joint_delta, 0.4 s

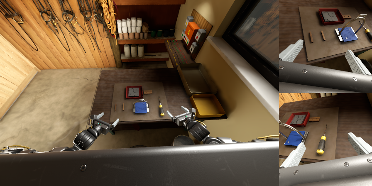R joints 11 58 -83 123 49 -32 -146, 404 -273 171, 83 24 -50, 27 -96 0, 110. L joints 14 50 -90 130 52 -41 -160, 369 189 177, 75 -33 -57, -41 -91 0, 110. Torso joints 934. Base. Head -2 55. Camera 122 -3 818, 57 -2 -82, -4 -100 0

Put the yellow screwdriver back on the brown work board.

done
